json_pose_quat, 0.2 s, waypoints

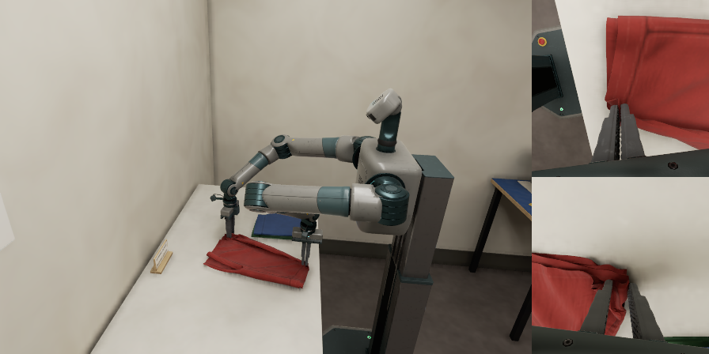R 683 -262 825, 0 0 -100, -21 -98 0, 26. L 307 -64 840, 1 0 -100, 100 -3 1, 4. Base. Camera 374 1262 1869, 8 -90 -42, -99 -10 3
{"right": {"position": [0.683, -0.262, 0.825], "rotation": [0.002, -0.995, 0.103, 0.001], "gripper": 0.026}, "left": {"position": [0.307, -0.064, 0.840], "rotation": [0.001, 0.718, 0.696, 0.005], "gripper": 0.004}, "base": [0.000, 0.000, 0.000]}

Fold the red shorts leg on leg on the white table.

{"right": {"position": [0.684, -0.262, 0.825], "rotation": [0.002, -0.995, 0.104, 0.001]}, "left": {"rotation": [0.001, 0.719, 0.695, 0.004], "gripper": 0.000}}
